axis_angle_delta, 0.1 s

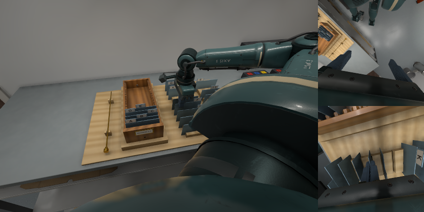R 319 -445 79, 0 1 -100, 82 -58 0, 1. L 310 167 513, 0 0 -100, 0 100 0, 110. Base. Head -46 44. Camera 86 -59 497, 49 -52 -70, -72 -69 0

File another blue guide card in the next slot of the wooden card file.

right position: 0.0 0.0 0.3; gripper: 0.0
left position: 0.0 0.0 0.0
base: 0.0 0.0 0.0
